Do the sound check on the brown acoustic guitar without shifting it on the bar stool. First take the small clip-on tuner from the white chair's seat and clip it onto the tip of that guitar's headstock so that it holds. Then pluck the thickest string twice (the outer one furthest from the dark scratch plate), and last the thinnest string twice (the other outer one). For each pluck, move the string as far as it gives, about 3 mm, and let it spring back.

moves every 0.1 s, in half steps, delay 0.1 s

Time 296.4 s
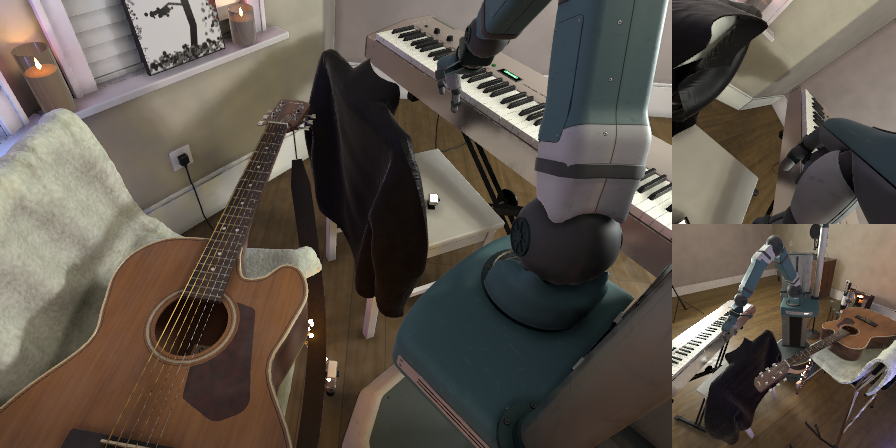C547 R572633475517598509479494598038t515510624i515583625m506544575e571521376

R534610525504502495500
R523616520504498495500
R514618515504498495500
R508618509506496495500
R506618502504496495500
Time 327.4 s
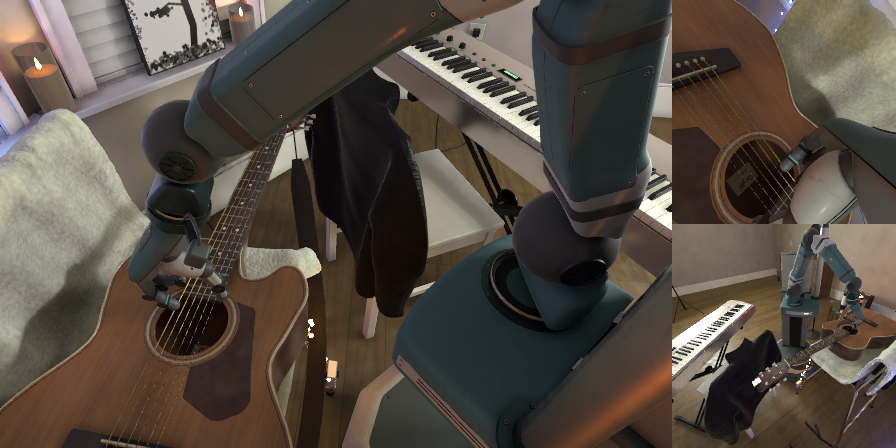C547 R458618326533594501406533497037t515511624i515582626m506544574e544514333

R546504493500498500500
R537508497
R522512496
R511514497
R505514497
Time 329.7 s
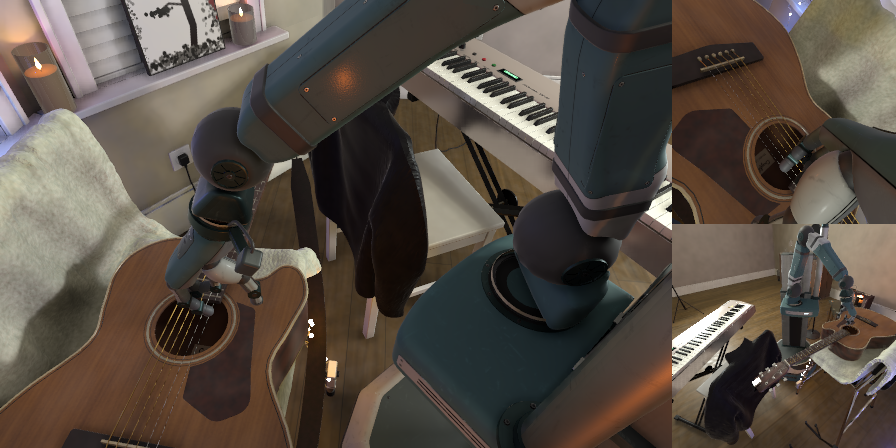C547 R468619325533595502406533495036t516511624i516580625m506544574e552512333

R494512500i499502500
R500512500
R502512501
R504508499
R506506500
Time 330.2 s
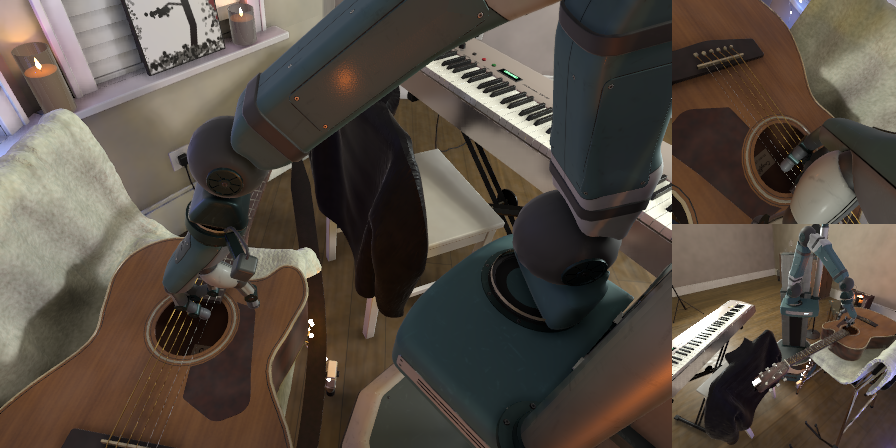C547 R467622325533594502406533495037t515511624i515582625m506544574e550512333

R509504499
R511502499
R511502499
hold
R504502499
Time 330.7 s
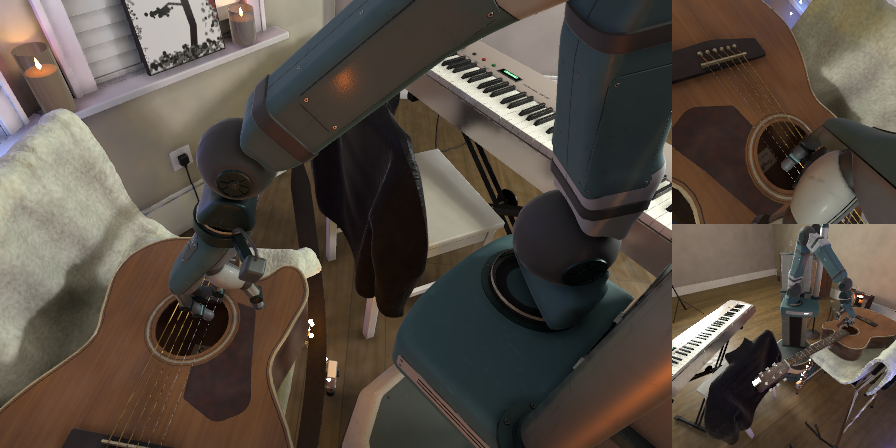C547 R469622325532595502405532495038t515511624i515584625m506544574e551512333

R504496499
R503488499i501498500
R497486501
R491484501i501496500
R493490502
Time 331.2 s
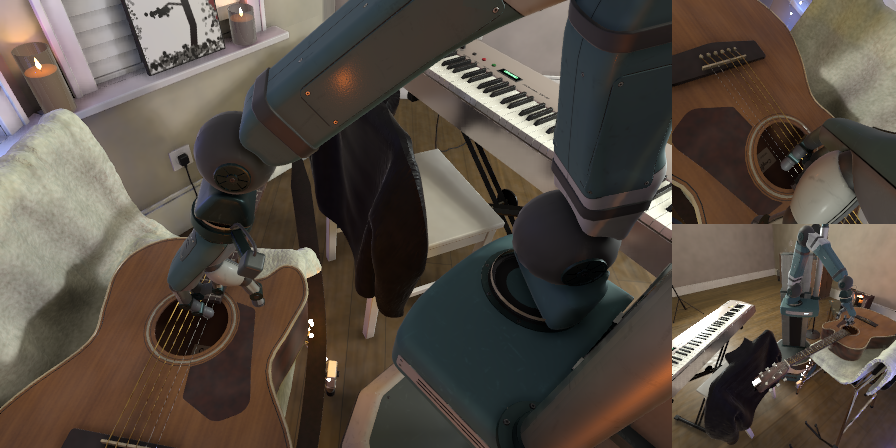C547 R469620325533595502406533495037t516511624i515583625m506544574e552512333

Ri500500501
Ri500501500
R500500500
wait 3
R502488501499500502500
R504474501499500504500
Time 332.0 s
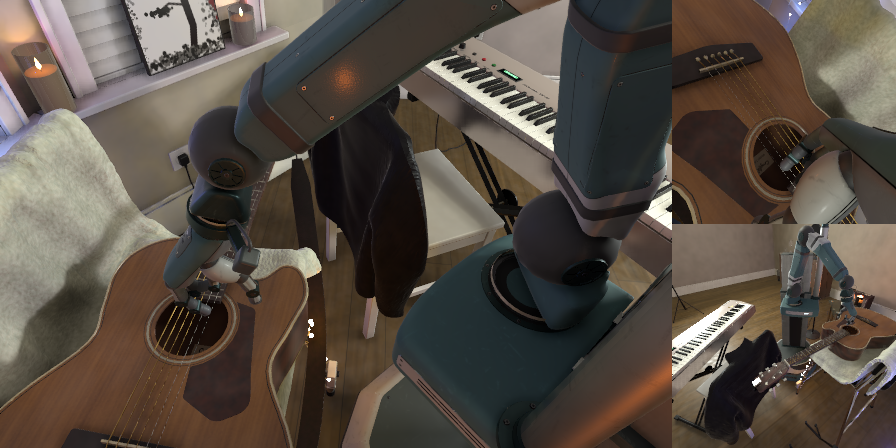C547 R468619325533595502406533495037t515511624i515582625m506544574e552512333

R508456500500500506500
R512442502500500508500
R518426502499500510500
R525418501499500510500
R527422502499500510500
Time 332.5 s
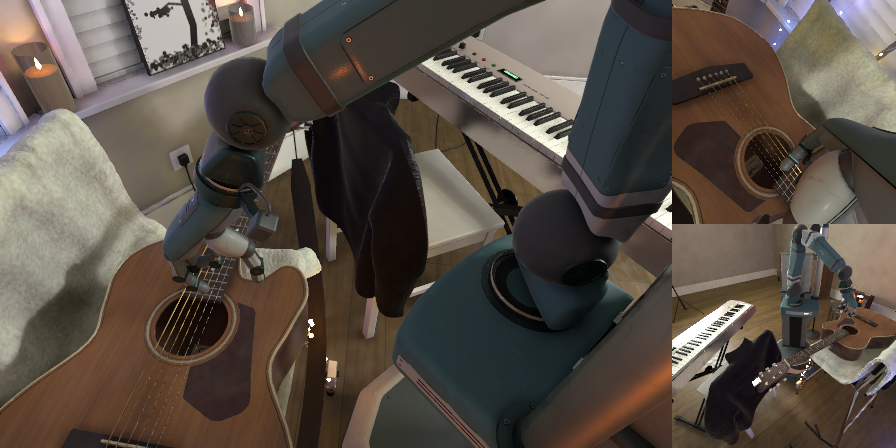C547 R471605325526597501403526495037t515511624i515582625m506544574e563510333

R524434503500500508500
R518452502500500506500
R513468500499500504500
R506486500499500502500
R502496501
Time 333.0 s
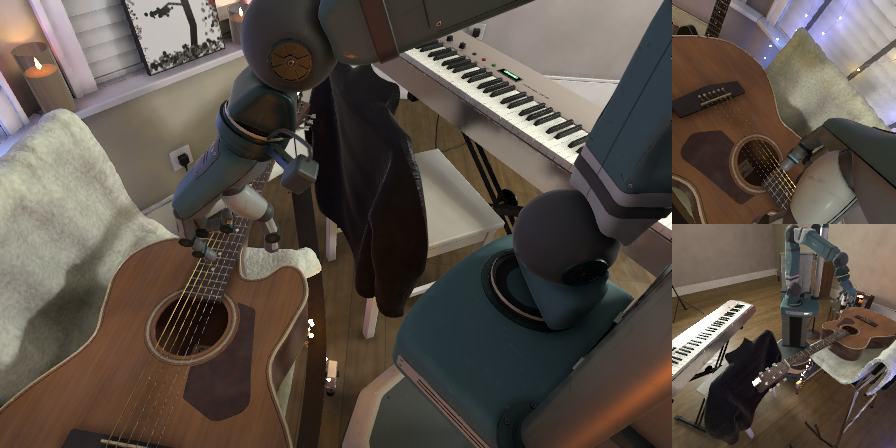C547 R476592325519598501402519495037t515511624i515582625m506544574e578510334

hold
hold
hold
hold
hold
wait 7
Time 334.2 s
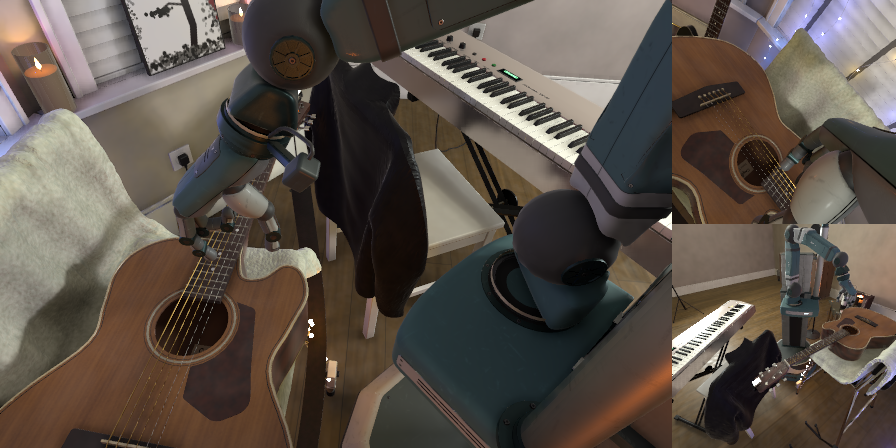C547 R476592325519598501402519495037t515511624i515582625m506544574e579510334

hold
hold
hold
hold
hold
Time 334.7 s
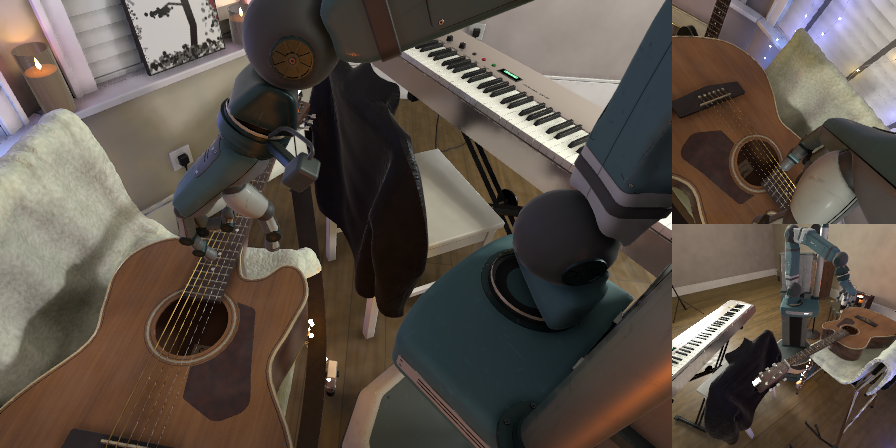C547 R476592325519598501402519495037t515511624i515582625m506544574e579510334

done
